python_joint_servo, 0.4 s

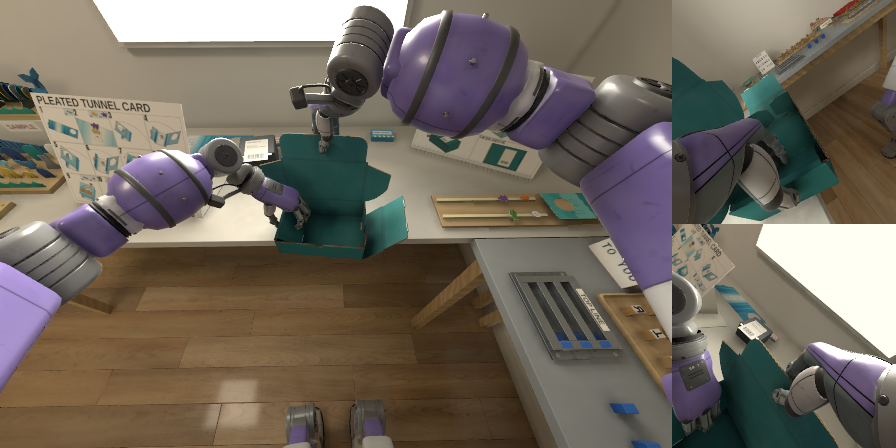R joints 107 28 -80 99 55 -76 56, 568 -12 1039, 2 1 -100, 96 28 2, 0, tips 23 47 121, 24 60 127, 7 53 124, -12 45 120. L joints 80 36 -67 78 97 -68 -64, 508 95 855, -1 0 -100, 6 100 0, 38, tips 15 -18 125, 21 -70 125, 4 -74 126, -12 -69 121. Torso joints 452. Base. Camera 149 -6 1329, 59 -4 -80, -7 -100 0
right.servo_j([1.876, 0.491, -1.390, 1.731, 0.960, -1.322, 0.971])
right.gripper.move(0.000)
right.move_thumb(0.023, 0.047, 0.121)
right.move_index(0.024, 0.060, 0.127)
right.move_middle(0.007, 0.053, 0.124)
right.move_ring(-0.012, 0.045, 0.120)
left.servo_j([1.399, 0.626, -1.167, 1.365, 1.689, -1.181, -1.111])
left.gripper.move(0.038)
left.move_thumb(0.015, -0.018, 0.125)
left.move_index(0.021, -0.070, 0.125)
left.move_middle(0.004, -0.074, 0.126)
left.move_ring(-0.012, -0.069, 0.121)
torso.move(0.452)
base.move(0.000, 0.000, 0.000)

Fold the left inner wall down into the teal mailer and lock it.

right.servo_j([1.872, 0.486, -1.394, 1.724, 0.964, -1.320, 0.969])
right.move_thumb(0.021, 0.079, 0.100)
right.move_index(0.020, 0.041, 0.120)
right.move_middle(0.005, 0.038, 0.115)
right.move_ring(-0.012, 0.046, 0.119)
left.servo_j([1.375, 0.610, -1.169, 1.327, 1.680, -1.165, -1.143])
left.gripper.move(0.018)
left.move_thumb(0.016, -0.028, 0.124)
left.move_index(0.021, -0.066, 0.125)
left.move_middle(0.004, -0.072, 0.125)
